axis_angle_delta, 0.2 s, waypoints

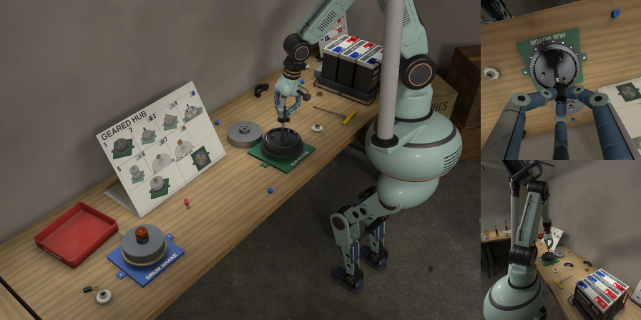R 226 364 177, 8 11 -99, 55 82 14, 14, tips 0 -15 146, 13 7 146, -13 8 146. Base. Camera -760 1411 1133, 59 -50 -63, -66 -75 -1

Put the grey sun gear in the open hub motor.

position: 0.0 0.0 -0.2; rotation: -0.57 0.69 -0.44 3.4; gripper: 0.0; thumb: 0.0 1.0 -0.5; index: -1.2 -0.9 -0.7; middle: 1.2 -0.6 -0.6
base: 0.0 0.0 0.0
